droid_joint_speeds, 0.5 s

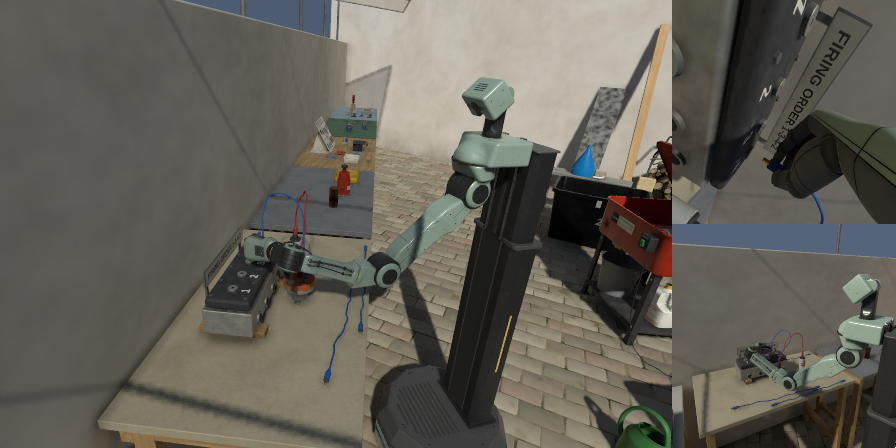R joints -9 45 69 -75 -82 -22, 775 -146 227, -26 -95 -19, 97 -25 -4, 10, tips 19 40 149, 31 69 150, 9 69 150, -13 51 67. Torso joints 593. Base. Camera 887 1122 870, -26 -88 -40, -96 27 4

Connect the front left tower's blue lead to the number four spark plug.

[0.21, 0.09, -0.47, -0.34, 0.24, 0.33, 1.00, 0.000, 0.000, 0.000, 0.000, 0.000, 0.000, 0.000, 0.000, 0.000, 0.000, 0.000, 0.000, 0.000, 0.000, 0.000, 0.000]
